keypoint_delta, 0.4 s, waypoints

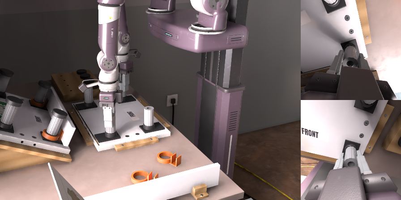R -119 589 1487, 0 100 -1, -78 0 63, 35. L -137 589 1161, 0 100 -1, -8 -1 -100, 44. Base. Camera 671, 0 40 92, 100 -1 0

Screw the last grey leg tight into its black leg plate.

R501500500466500519534499487 L500500502500500538497500458 B500500500
